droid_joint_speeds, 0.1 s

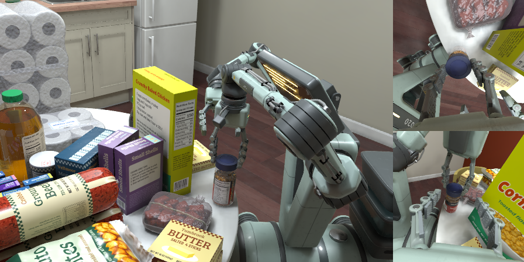R joints 141 71 -124 136 -16 36 -59, 353 -25 183, 0 93 -36, 100 0 0, 86. L joints -37 145 76 122 136 -85 -29, 340 67 145, 0 0 -100, 95 -31 0, 60. Torso joints 164. Camera 485 997 700, -5 -89 -45, -100 3 6

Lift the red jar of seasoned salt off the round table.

[-0.10, -0.17, 0.07, 0.01, 0.05, -0.18, -0.02, 0.26, 0.18, 0.04, 0.15, -0.36, 0.25, -0.34, -0.26, 0.55, 0.000]
